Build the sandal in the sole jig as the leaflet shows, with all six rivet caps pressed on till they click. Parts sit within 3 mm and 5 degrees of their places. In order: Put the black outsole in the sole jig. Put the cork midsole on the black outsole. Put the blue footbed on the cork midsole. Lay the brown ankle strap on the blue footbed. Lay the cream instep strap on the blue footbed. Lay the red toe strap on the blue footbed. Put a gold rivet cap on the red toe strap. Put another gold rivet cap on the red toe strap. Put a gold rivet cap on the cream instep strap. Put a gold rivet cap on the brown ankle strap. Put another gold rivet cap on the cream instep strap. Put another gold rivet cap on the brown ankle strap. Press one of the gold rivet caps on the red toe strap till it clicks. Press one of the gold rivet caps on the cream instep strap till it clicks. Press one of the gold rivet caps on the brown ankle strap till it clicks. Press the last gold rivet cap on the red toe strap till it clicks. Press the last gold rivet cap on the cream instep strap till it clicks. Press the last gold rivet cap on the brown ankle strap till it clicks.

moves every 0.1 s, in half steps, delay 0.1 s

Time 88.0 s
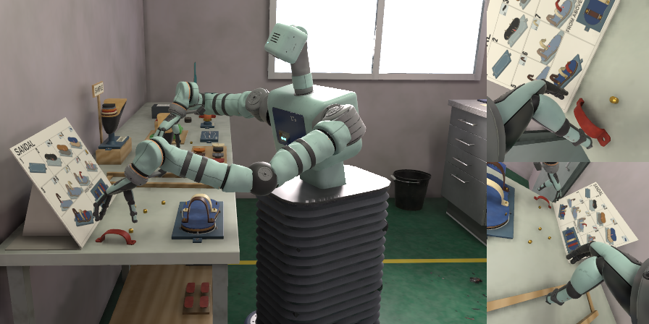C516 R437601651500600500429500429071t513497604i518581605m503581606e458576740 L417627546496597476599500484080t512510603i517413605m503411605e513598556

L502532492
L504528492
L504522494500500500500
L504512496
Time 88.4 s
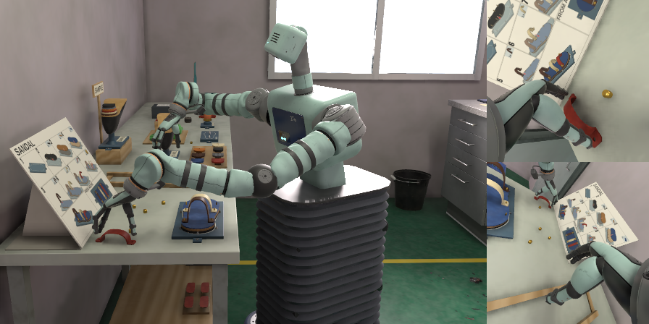C516 R437601651500600500429500429071t513497604i518581605m503581606e458576740 L417633544496597476599500485080t512510603i517413605m503411605e514600556

hold
hold
Lt500493501i500503501m500502500
Lt500491501i500505500m500505500
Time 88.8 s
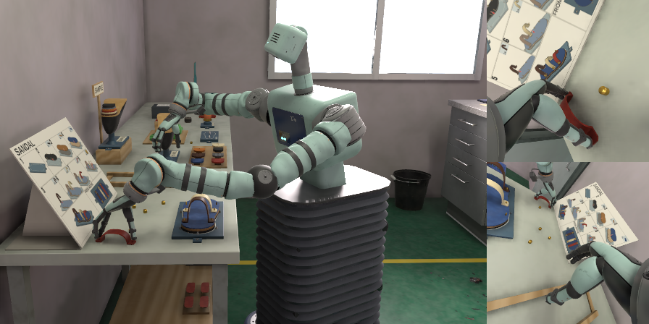C516 R437601651500600500429500429071t513497604i518581605m503581606e458576740 L417634544496597476599500485080t512508604i517413605m503412605e514600556

Lt500492501i500504500
Lt500494501m500505500
Lt500499500i500495498m500505500
Lm500505500
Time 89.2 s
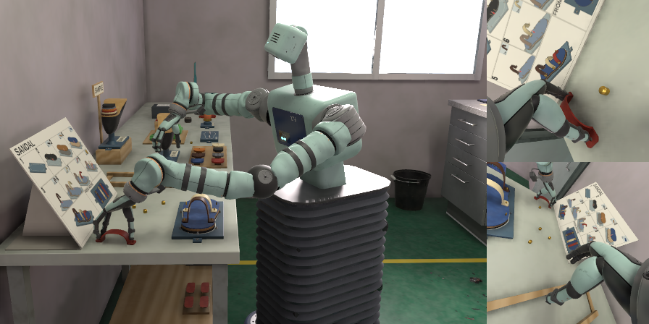C516 R437601651500600500429500429071t513497604i518581605m503581606e458576740 L417634544496597476599500485071t512502604i517418606m503418605e514600556

Lm500505500
Lt500497500m500501500
Lt500495501i500498500
L504488500t500494501
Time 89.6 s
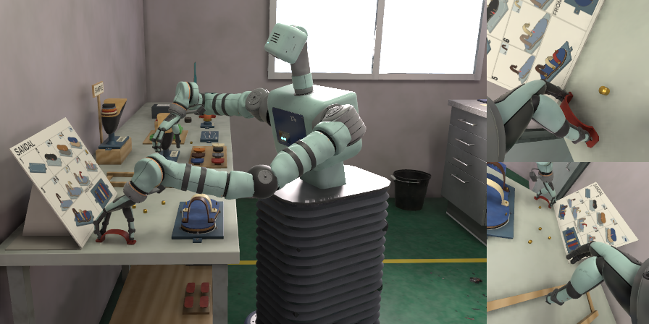C516 R437601651500600500429500429071t513497604i518581605m503581606e458576740 L417634544496597476599500485071t513502604i517416606m503419605e514600556

L504476500i500499500m500502500
L502460500t499497500
L502450502
L504452502
